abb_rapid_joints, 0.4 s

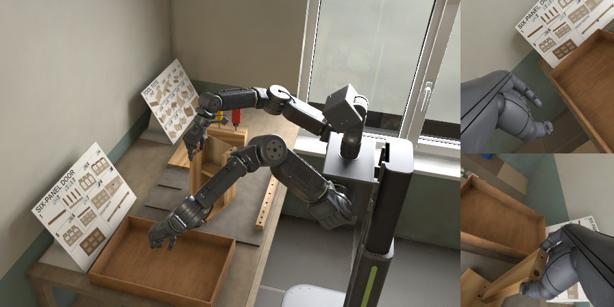R joints 108 15 -92 63 117 -65 -20, 597 29 1119, 0 0 -100, 38 92 0, 29, tips 11 11 104, 13 68 105, 5 37 53, -9 36 47, -19 35 43. L joints 137 3 123 83 -106 -60 -78, 541 479 1111, 0 0 -100, -100 1 0, 14, tips 13 -21 104, 13 -58 105, 5 -37 62, -8 -34 56, -18 -32 50. Torso joints 682. Base. Camera 106 1340 2134, 21 -78 -58, -96 -27 2
T_ROB_R: MoveAbsJ [108.5,15.3,-92.0,63.1,117.0,-65.3,-20.2], vmax, fine, tool0;
T_ROB_R: g_MoveTo 28.8;
T_ROB_R: Set_thumb [11.4,11.3,104.4];
T_ROB_R: Set_index [12.7,68.0,105.3];
T_ROB_R: Set_middle [5.4,37.4,53.1];
T_ROB_R: Set_ring [-9.0,35.8,47.0];
T_ROB_R: Set_little [-18.6,35.2,43.1];
T_ROB_L: MoveAbsJ [137.0,2.6,122.5,82.6,-106.1,-59.7,-78.4], vmax, fine, tool0;
T_ROB_L: g_MoveTo 14.2;
T_ROB_L: Set_thumb [12.7,-20.5,104.3];
T_ROB_L: Set_index [12.7,-58.2,105.4];
T_ROB_L: Set_middle [5.3,-36.5,62.0];
T_ROB_L: Set_ring [-8.2,-33.6,55.5];
T_ROB_L: Set_little [-17.9,-32.4,50.0];
Set_torso [681.8];
Set_base [0.0,0.0,0.0];

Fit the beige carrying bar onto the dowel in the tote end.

T_ROB_R: MoveAbsJ [107.9,14.8,-91.6,61.0,117.2,-66.3,-22.4], vmax, fine, tool0;
T_ROB_R: g_MoveTo 14.3;
T_ROB_R: Set_thumb [13.3,31.6,100.9];
T_ROB_R: Set_index [14.5,47.7,101.9];
T_ROB_R: Set_ring [-8.7,35.6,47.2];
T_ROB_R: Set_little [-18.2,34.9,43.0];
T_ROB_L: g_MoveTo 14.1;
T_ROB_L: Set_thumb [13.1,-20.8,104.0];
T_ROB_L: Set_index [12.0,-58.6,105.3];
T_ROB_L: Set_middle [5.2,-36.6,62.1];
T_ROB_L: Set_little [-17.7,-32.3,50.0];
